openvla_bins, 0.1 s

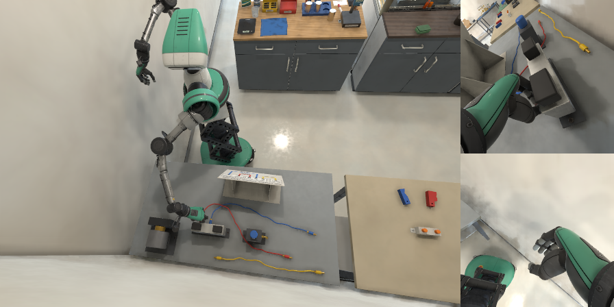R -485 -438 1311, 38 46 80, -93 22 31, 29, tips 15 25 124, 21 69 126, 4 69 125, -12 70 122, -28 72 109. L -174 397 1270, 8 51 85, -99 -1 10, 0, tips 11 -38 122, 24 -51 123, 4 -57 124, -10 -43 56, -22 -42 51. Base. Camera 1355, -11 -42 -90

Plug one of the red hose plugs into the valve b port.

128 128 128 128 128 128 77 128 128 128 128 128 128 128 128 128 128 128 128 128 128 128 128 128 128 128 128 128 29 127 129 128 128 127 128 127 127 128 128 128 128 128 128 128 128 128 128
